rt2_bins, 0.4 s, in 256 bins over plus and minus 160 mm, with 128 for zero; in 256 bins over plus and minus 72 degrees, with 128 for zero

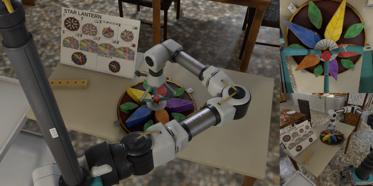R 436 -424 66, 0 0 -100, 39 -92 0, 34, tips 0 -24 168, 20 12 167, -20 12 167. Base. Camera -441 -74 1304, 60 -19 -78, -34 -94 -4

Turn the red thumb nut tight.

0 128 128 128 128 128 219 219 128 132 128 125 127 128 131 126 128 128 128 128
